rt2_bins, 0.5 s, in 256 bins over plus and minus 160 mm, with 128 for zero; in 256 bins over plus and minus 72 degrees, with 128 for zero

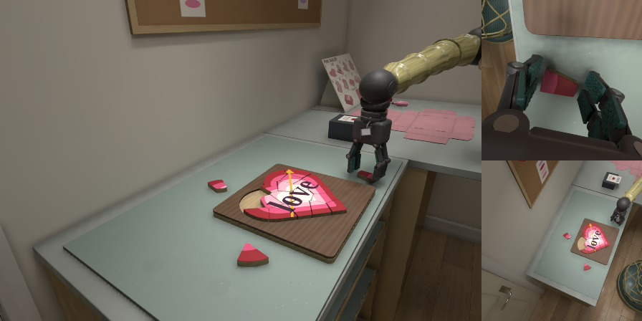R 495 -280 44, -1 0 -100, 94 -34 -1, 63. Camera 409 547 417, 47 -78 -40, -86 -50 -4

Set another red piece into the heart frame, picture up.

0 128 128 123 128 128 128 112
